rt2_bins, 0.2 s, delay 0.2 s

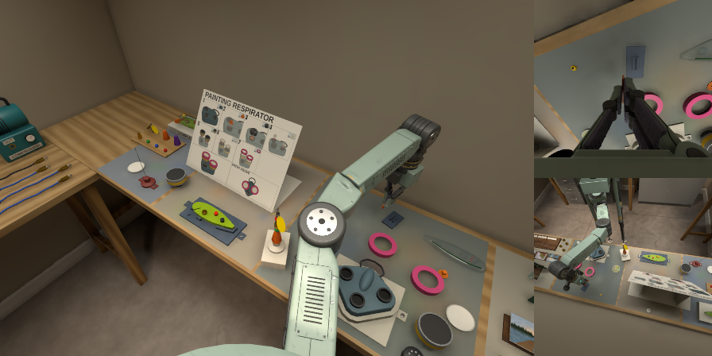R 882 -71 938, 1 1 -100, -51 -86 -1, 2. Base. Camera 194 53 1568, 68 27 -68, 38 -93 1

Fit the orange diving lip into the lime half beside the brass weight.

0 115 163 136 128 127 123 255 128 128 128
